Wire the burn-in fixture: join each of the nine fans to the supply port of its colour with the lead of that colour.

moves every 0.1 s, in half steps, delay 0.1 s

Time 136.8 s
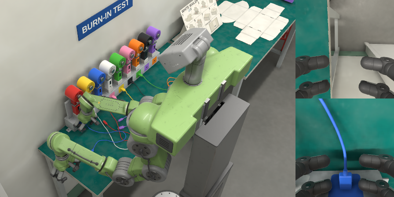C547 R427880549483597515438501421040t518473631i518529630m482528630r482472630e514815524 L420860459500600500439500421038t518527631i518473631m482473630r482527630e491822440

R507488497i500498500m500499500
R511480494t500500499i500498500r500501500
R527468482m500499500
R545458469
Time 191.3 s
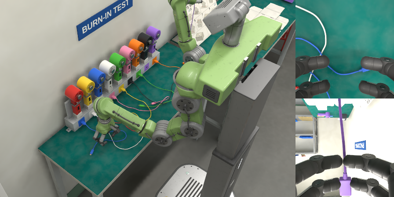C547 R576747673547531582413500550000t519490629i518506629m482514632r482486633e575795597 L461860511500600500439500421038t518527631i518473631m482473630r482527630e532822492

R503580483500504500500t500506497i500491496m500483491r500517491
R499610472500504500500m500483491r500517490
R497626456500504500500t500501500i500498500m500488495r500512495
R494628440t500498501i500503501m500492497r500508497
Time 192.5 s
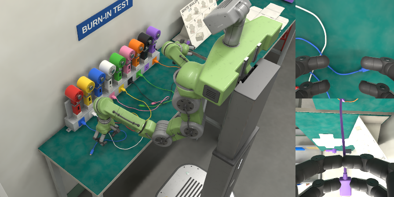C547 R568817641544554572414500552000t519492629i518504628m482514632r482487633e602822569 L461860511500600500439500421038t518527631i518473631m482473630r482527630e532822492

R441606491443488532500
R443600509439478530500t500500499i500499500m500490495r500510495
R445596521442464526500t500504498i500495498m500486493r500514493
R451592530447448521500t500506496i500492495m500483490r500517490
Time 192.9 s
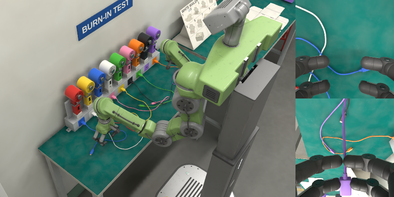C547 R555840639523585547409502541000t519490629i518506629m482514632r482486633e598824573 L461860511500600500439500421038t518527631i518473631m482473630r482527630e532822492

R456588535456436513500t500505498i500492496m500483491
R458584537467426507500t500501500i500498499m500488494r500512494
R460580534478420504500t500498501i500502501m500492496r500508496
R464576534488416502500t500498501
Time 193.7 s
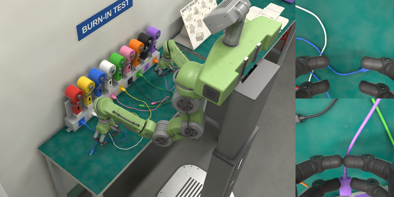C547 R537876651490598515421501439000t519491629i518505628m482514632r482487633e594830585 L461860511500600500439500421038t518527631i518473631m482473630r482527630e532822492

R463536532500458502500
R470516526500480502500
R479502518r500517491
Rm500483491
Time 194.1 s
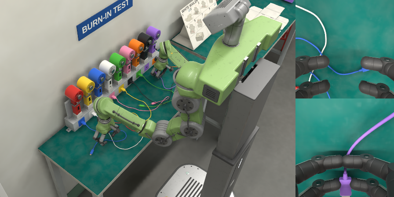C547 R530883657486598511439500421000t519492629i518504628m482514632r482487632e590828591 L461860511500600500439500421038t518527631i518473631m482473630r482527630e532822492

hold
hold
Rt500503498i500495497m500485492r500515492
Rt500498501i500502501m500491497r500509497
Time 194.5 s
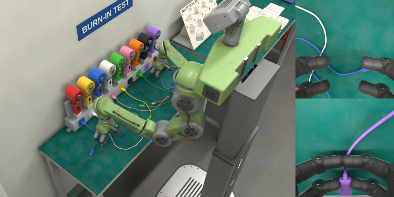C547 R530882658485598512439500421000t519492629i518504628m482514632r482487632e589827592 L461860511500600500439500421038t518527631i518473631m482473630r482527630e532822492

hold
R500498502r500508496
Rt500501500i500499500m500490495r500510495
Rt500504498i500495497m500485492r500514492
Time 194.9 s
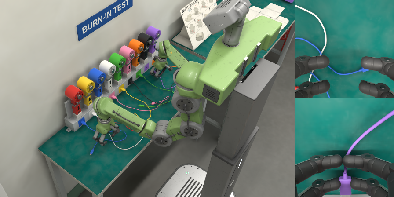C547 R530882658485598512439500421000t519490630i518506629m482515633r482486633e589827592 L461860511500600500439500421038t518527631i518473631m482473630r482527630e532822492

Rt500506496i500492495m500482490r500517490
Ri500492495
Rt500501499i500498499m500488494r500512494
R496498501t500498501i500502501m500492496r500509496
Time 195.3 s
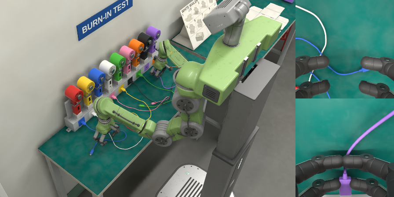C547 R530882658485598512439500421000t519492629i518504628m482514633r482487633e589827592 L461860511500600500439500421038t518527631i518473631m482473630r482527630e532822492

R483496509502500500500
R473494518
R470494522t500506496i500491495m500481489r500518489
R473496520t500515489i500480484m500470477r500530477
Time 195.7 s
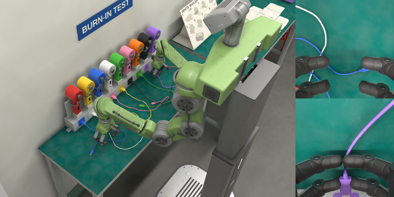C547 R525882661485598512439501421000t519490630i518506629m482515633r482487633e586826594 L461860511500600500439500421038t518527631i518473631m482473630r482527630e532822492

R480498514t500519485i500475477m500464469r500536468
R489500508t500513490i500480483m500468475r500532475
R493498505t500509494i500485489m500472481r500527481
R496496503t500505496i500490493m500477486r500522486
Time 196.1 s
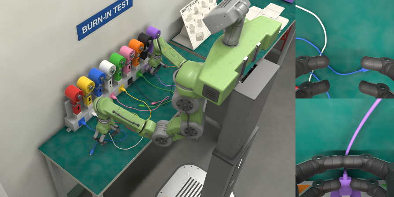C547 R522882664486598512439501421000t519493628i518504628m482514632r482487632e582823598 L461860511500600500439500421038t518527631i518473631m482473630r482527630e532822492

R496494503t500500499i500496497m500483491r500517491
R496492503t500496501i500503500m500490495r500510495
R496488503t500495501i500505501m500491496r500508496
R495488505t500497501i500505502
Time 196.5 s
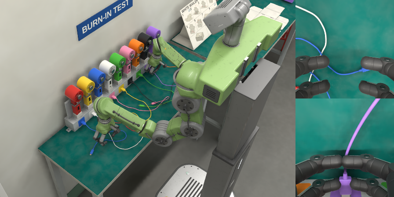C547 R521881664486598512439501421000t519489629i518506628m482514633r482487633e581822599 L461860511500600500439500421038t518527631i518473631m482473630r482527630e532822492

R493492505t500505497i500493496m500481489r500518489
R491494508t500515490i500480485m500470478r500530477
R491496508502500502500t499520484i500473475m500463466r500537466
R488496511t499517487i500476478m500463467
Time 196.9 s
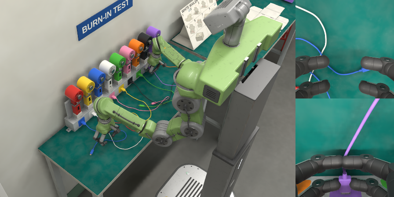C547 R520881665486598512439501421000t519493627i518503626m482514632r482487632e581822600 L462860511500600500439500421038t518527631i518473631m482473630r482527630e532822492

R486496511503500504500t499516488i500476479r500537467
R484496513t499517488i500473478m500462467r500538466
R486496511t498517487m500461466r500539466
R482496514502498502500t499518487i500472477m500461467
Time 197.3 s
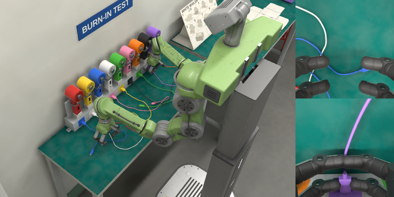C547 R519881666484598513439501421000t519494628i518504628m482514632r482487632e580821600 L462860511500600500439500421038t518527631i518473631m482473630r482527630e532822492

R481496518503498504500t499519485i500472475
R479496518
R479496518502500502500i500471474
Rm500461466
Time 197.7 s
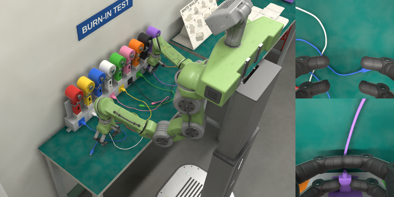C547 R519881666483598514439500421000t518494628i518504629m482514632r482487632e580821601 L462860511499600501439500421038t518527631i518473631m482473630r482527630e532822492

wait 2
R488494511t501518486i500473476m500463469r500537469
R493494507t500506494i500487488m500476483r500524483
R496494503t500489501i500511499m500500495r500500495
R500494500t500480502i500523502m500513498r500487498
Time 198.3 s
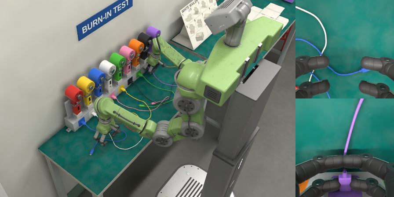C547 R519881666483597514439501421000t518493629i518503628m482514632r482487632e581822600 L462860511500600500439500421038t518527631i518473631m482473630r482527630e532822492

R500492500t500481503i500527503m500515499r500485499
R502492498i500524503m500515500r500485500
R503494495i500510501m500506500r500494500
R506492497i500501500m500501500r500499500
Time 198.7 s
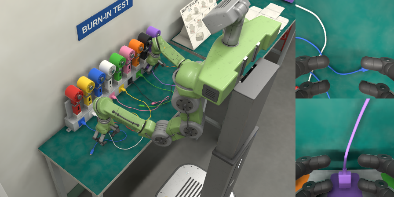C547 R518880666483597514439501421040t518473631i518530630m482528630r482472630e581822600 L461860511500600500439500421038t518527631i518473631m482473630r482527630e532822492

R507488497i500496500r500502500
R511480492
R527466480m500499500
R544458467500502500500
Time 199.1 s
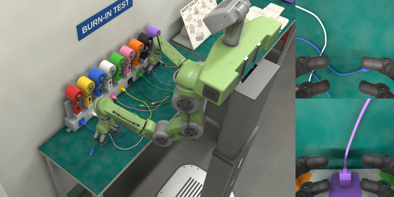C547 R520877665483597514439501421039t518473631i518527631m482528630r482473630e583823597 L461860511500600500439500421038t518527631i518473631m482473630r482527630e532822492

R562462453500518498500
R569472448495538495500
R563484455493558493500
R549494470491574494500
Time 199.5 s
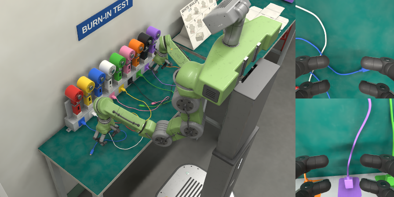C547 R533870655487598516426501433038t518473631i518527631m482527630r482473630e591828589 L462860511500600500439500421038t518527631i518473631m482473630r482527630e532822492

R541500480489582494500
R539502482487582494500
R538502484487582496500
R540502486487582498500
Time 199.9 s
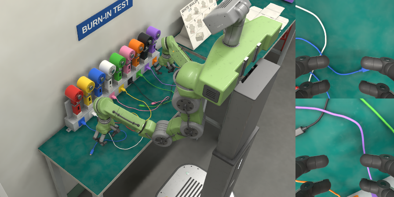C547 R542870651498599512401500485038t518473631i518527631m482527630r482473630e592828588 L461860511500600500439500421038t518527631i518473631m482473630r482527630e532822492

R542504486488582502500
R542506488489580504500
R545508489489580504500
R549510488489578506500
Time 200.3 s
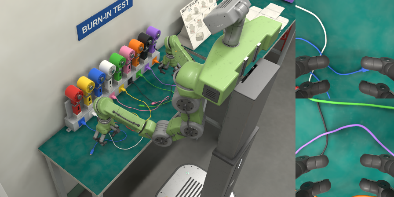C547 R550871648501600503410499544038t518473631i518527631m482527630r482473630e595829587 L461860511500600500439500421038t518527631i518473631m482473630r482527630e532822492

R547510489493562505500
R541508490494544503500
R526504495498524500500
hold
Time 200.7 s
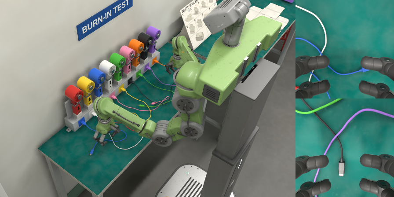C547 R559873646497600498436500577038t518473631i518527631m482527630r482473630e600831584 L461860511500600500439500421038t518527631i518473631m482473630r482527630e532822492

R502500498500500500500
hold
R502500500t500502499i500497500m500498500r500502500
R502510500t500505499i500495500m500495500r500505500
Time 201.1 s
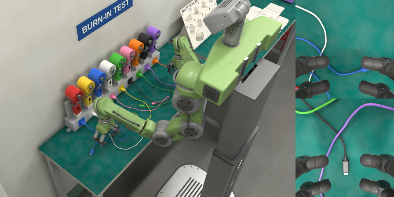C547 R559873646497600498437500577038t518473631i518527631m482527630r482473630e600831584 L461860511500600500439500421038t518527631i518473631m482473630r482527630e532822492

R500524500i500495500
R500538500502498500500i500495500m500495500r500505500
R500544500t500502500m500496500r500504500
R500540498502498500500t500502500
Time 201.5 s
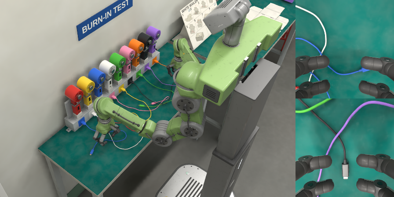C547 R559879646498600498436500577028t518477630i518521630m482522630r482478630e600833583 L461860511500600500439500421038t518527631i518473631m482473630r482527630e532822492

R500534498t500503500i500497500m500497500r500503500
R502528498t500503500i500498500
R502524498t500500499i500497499m500498499r500502499
R502516500t500502499i500494498m500494498r500506498
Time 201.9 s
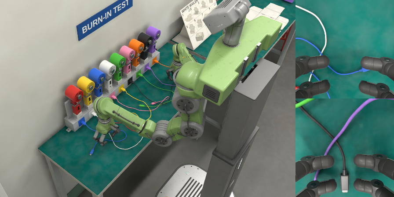C547 R559886646498600499436500577022t518481630i518518630m482519630r482482630e601833582 L461860511500600500439500421038t518527631i518473631m482473630r482527630e532822492

R502510500t500504500i500497500m500497500r500503500
R502504500t500501500i500499500m500499500r500501500
Rt500504499i500496498m500496499r500504499
Rt500506498i500492496m500492497r500508497
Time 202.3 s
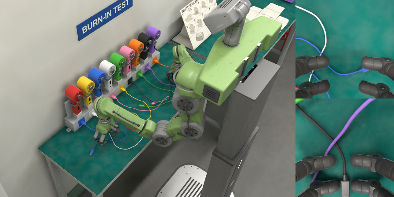C547 R559888646498600499436500577017t518482630i518515630m482516629r482485629e601833582 L461860511500600500439500421038t518527631i518473631m482473630r482527630e532822492

Rm500492497
Rt500505498i500494498m500493497r500507497
R500502500t500504499i500496499m500493497
Ri500497500m500492498r500508498
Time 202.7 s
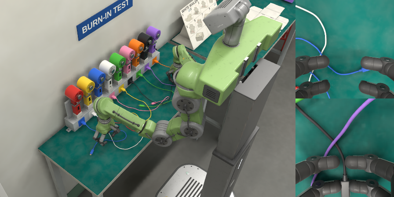C547 R559888646498600499436500577004t518487628i518508626m482513628r482488628e601833582 L461860511500600500439500421038t518527631i518473631m482473630r482527630e532822492

R502502500500500500500t500502500i500498500
Rt500502500i500498500m500491497r500509497
Rt500502500i500498500m500491497
hold
Rt500502500i500497500m500490497r500510497
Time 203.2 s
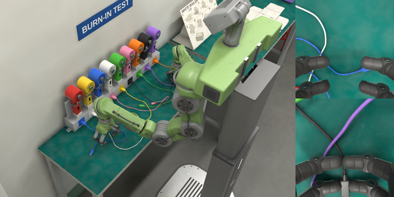C547 R559888646499600499436500577000t518491628i518504626m482512629r482488629e601833582 L461860511500600500439500421038t518527631i518473631m482473630r482527630e532822492

Rt500507497i500491496m500484492r500517492
R502498498t500514491i500481486m500473481r500528481
R502486498t500519486i500475478m500467473r500534473
R500464500500498500500m500466472r500534472
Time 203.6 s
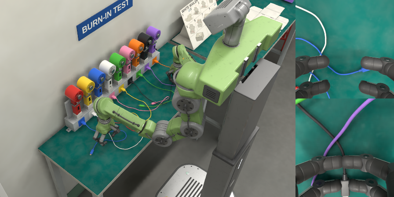C547 R559887646499600499436500577000t518493628i518504627m482512630r482488630e601833582 L461860511500600500439500421038t518527631i518473631m482473630r482527630e532822492

R500442500502488500500t501519485i500474477
R496436499503462495500m500465470r500535470
R491438498507436493500i500473476
R485444499509422494500t499518486
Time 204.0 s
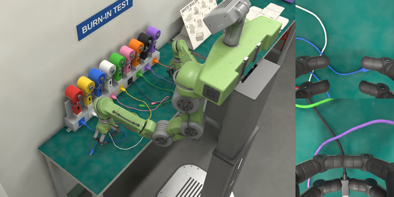C547 R558877646500600501423499563000t520494628i518504628m482512631r482488631e600832583 L461860511500600500439500421038t518527631i518473631m482473630r482527630e532822492

R480454500509420494500r500535469
R476462501509420496500
R472468501512418498500i500473475
R468474502512418500500
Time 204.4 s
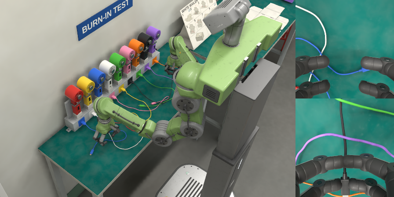C547 R554867646501600509400500510000t518494628i518504628m482512631r482488631e598830583 L461860511500600500439500421038t518527631i518473631m482473630r482527630e532822492

R464478505511420502500
R461484508511420504500t500514488i500477480m500469475r500531475
R458486514511420506500t500510491i500482485m500473480r500527480
R455492521509420506500t500506494i500488490m500478486r500522486
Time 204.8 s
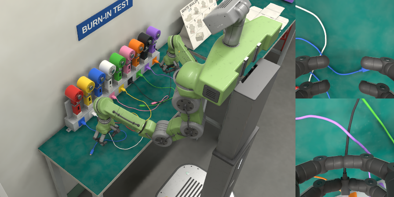C547 R545863648492598516412500452000t518494628i518504628m482512631r482488631e597829583 L461860511500600500439500421038t518527631i518473631m482473630r482527630e532822492

R449496528507428507500t501502497i500494494m500483490r500517490
R438502539505454505500t501498500i500500499m500489495r500511495
R435504545503480504500t500495501i500505501m500493497r500507497
R450504536i500505502
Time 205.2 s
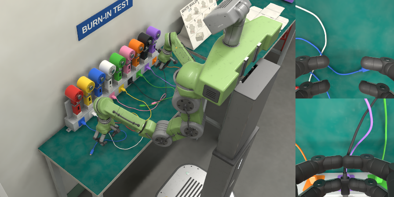C547 R531863657481597514441501419000t519491628i518505628m482512632r482488632e590826591 L461860511500600500439500421038t518527631i518473631m482473630r482527630e532822492

R470502522t500498501i500503502
Rt500509495i500488492m500480487r500521487
R500498500t500518488i500476480m500469475r500531475
Rt500520485i500473475m500465468r500535468
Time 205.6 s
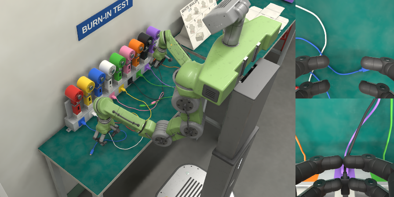C547 R527864660481597515441500419000t518493627i518504626m482512632r482489632e587824594 L461860511500600500439500421038t518527631i518473631m482473630r482527630e532822492

Rt500515489i500477481m500467471r500533471
Rt501511492i500482486m500470477r500529477
R493498507500502500500t501507495i500487490m500475482r500525482
R479494516t501503498i500492495m500480488r500520488
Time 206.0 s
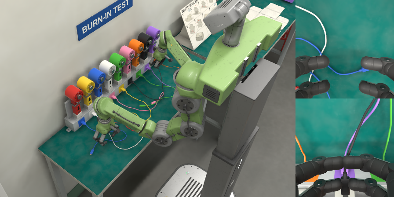C547 R527864660481597515441500420000t518493627i518504627m482512632r482489632e587824594 L461860511500600500439500421038t518527631i518473631m482473630r482527630e532822492

R472494522500502500500t500499500i500498498m500486492r500514492
R470496524t500495502i500504502m500492496r500508496
R477498519t500495502i500506502m500493497r500506497
R484496511i500505502
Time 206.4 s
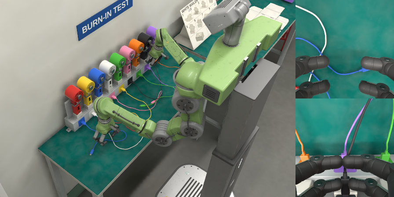C547 R520863665481597515440500420001t519489628i518507628m482512632r482488632e581820599 L461860511500600500439500421038t518527631i518473631m482473630r482527630e532822492

R491498506t500508495i500489493m500480487r500520487
R494498503t500518488i500476481m500469475r500531475
R496494503t500520485i500473476m500465468r500535468
R496490503t500515490i500478482m500467471r500533471
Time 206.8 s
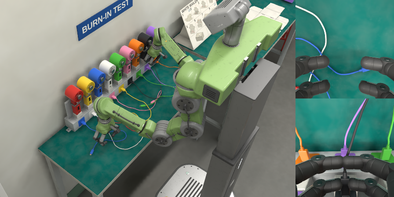C547 R519863666481597515440500420000t519493626i518504626m482512632r482488632e580820600 L462860511500600500439500421038t518527631i518473631m482473630r482527630e532822492

R494488503t499511493i500482487m500471477r500529477
R494484503t499507496i500487491m500475483r500525483
R493484505t499503498i500492495m500480488r500520488
R491488506t500499500i500498498m500486492r500514492
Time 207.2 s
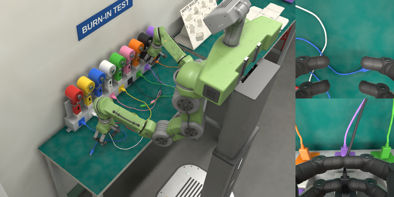C547 R519862666481597514439500420000t518493627i518504627m482512632r482488632e580819601 L462860511500600500439500421038t518527631i518473631m482473630r482527630e532822492

R489492508t500508494i500486489m500474481r500526481
R487494509t500517487i500477478m500465469r500535469
R488496511i500476478m500465468r500535468
R486494513502500502500t500517488i500475478
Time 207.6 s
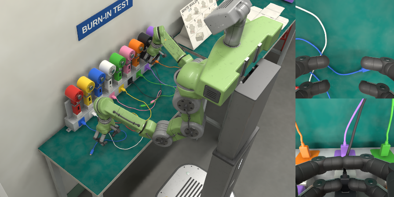C547 R518862667481597515439500420000t518493626i518504626m482512632r482488632e579818602 L462860511500600500439500421038t518527631i518473631m482473630r482527630e532822492

R484496513t501517488
R484496513
R482496514t501517487i500474477
R481496516t500517487
